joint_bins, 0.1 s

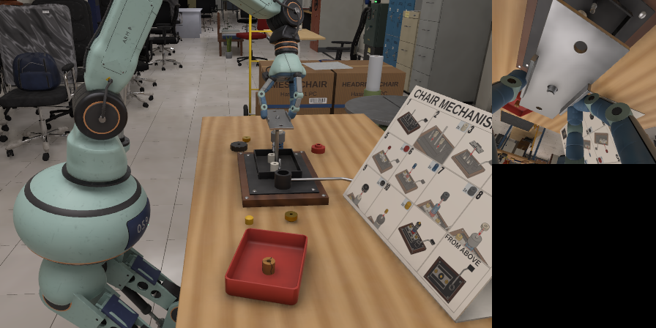R joints -31 11 100 -31 71 32, 410 129 1010, 10 -41 -91, 98 22 0, 35, tips 0 -63 146, 4 5 146, -6 5 147. Torso joints 194. Base. Camera 454 -907 1304, -14 91 -39, 99 15 0

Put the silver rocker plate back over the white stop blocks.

129 131 132 126 121 132 73 128 128 128 128 128 128 128 128 128 128 128 128 128
